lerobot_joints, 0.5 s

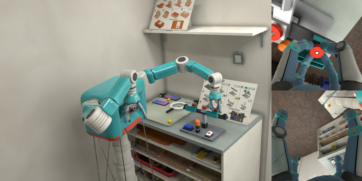R joints 89 63 -38 128 124 -112 4, 285 -210 358, 0 0 -100, 0 100 0, 126, tips 0 -73 123, 72 0 123, 0 72 123, -72 0 123. L joints 93 64 -95 77 -73 79 85, 544 361 182, 0 0 -100, 54 84 0, 21, tips 0 17 122, 17 0 123, 0 -18 122, -18 0 123. Torso joints 470. Base. Camera 1040 -1264 961, -53 78 -34, 84 53 -11
{"right_j1.pos": 88.9, "right_j2.pos": 62.9, "right_j3.pos": -38.1, "right_j4.pos": 127.7, "right_j5.pos": 124.0, "right_j6.pos": -111.5, "right_j7.pos": 3.7, "right_grip.pos": 100, "right_thumb_x.pos": 0.0, "right_thumb_y.pos": -72.6, "right_thumb_z.pos": 123.2, "right_index_x.pos": 72.4, "right_index_y.pos": 0.0, "right_index_z.pos": 123.3, "right_middle_x.pos": 0.0, "right_middle_y.pos": 72.4, "right_middle_z.pos": 123.3, "right_ring_x.pos": -72.4, "right_ring_y.pos": 0.0, "right_ring_z.pos": 123.3, "left_j1.pos": 93.1, "left_j2.pos": 63.8, "left_j3.pos": -95.0, "left_j4.pos": 76.6, "left_j5.pos": -72.6, "left_j6.pos": 78.8, "left_j7.pos": 85.3, "left_grip.pos": 17, "left_thumb_x.pos": 0.0, "left_thumb_y.pos": 17.1, "left_thumb_z.pos": 122.2, "left_index_x.pos": 16.6, "left_index_y.pos": 0.0, "left_index_z.pos": 122.9, "left_middle_x.pos": 0.0, "left_middle_y.pos": -17.5, "left_middle_z.pos": 122.3, "left_ring_x.pos": -17.9, "left_ring_y.pos": 0.0, "left_ring_z.pos": 122.5, "t1.pos": 469.7, "forward.pos": 0.0, "left.pos": 0.0, "turn_left.pos": 0.0}

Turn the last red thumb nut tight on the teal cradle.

{"right_j1.pos": 88.9, "right_j2.pos": 62.9, "right_j3.pos": -38.1, "right_j4.pos": 127.7, "right_j5.pos": 124.0, "right_j6.pos": -111.5, "right_j7.pos": 3.7, "right_grip.pos": 100, "right_thumb_x.pos": 0.0, "right_thumb_y.pos": -72.5, "right_thumb_z.pos": 123.2, "right_index_x.pos": 72.3, "right_index_y.pos": 0.0, "right_index_z.pos": 123.3, "right_middle_x.pos": 0.0, "right_middle_y.pos": 72.3, "right_middle_z.pos": 123.3, "right_ring_x.pos": -72.3, "right_ring_y.pos": 0.0, "right_ring_z.pos": 123.3, "left_j1.pos": 89.7, "left_j2.pos": 63.9, "left_j3.pos": -89.1, "left_j4.pos": 76.8, "left_j5.pos": -76.1, "left_j6.pos": 81.3, "left_j7.pos": 22.1, "left_grip.pos": 5, "left_thumb_x.pos": 0.0, "left_thumb_y.pos": 4.0, "left_thumb_z.pos": 115.6, "left_index_x.pos": -5.0, "left_index_y.pos": 0.0, "left_index_z.pos": 110.8, "left_middle_x.pos": 0.0, "left_middle_y.pos": 2.0, "left_middle_z.pos": 111.6, "left_ring_x.pos": 2.5, "left_ring_y.pos": 0.0, "left_ring_z.pos": 111.9, "t1.pos": 469.7, "forward.pos": -0.1, "left.pos": 0.0, "turn_left.pos": 0.0}
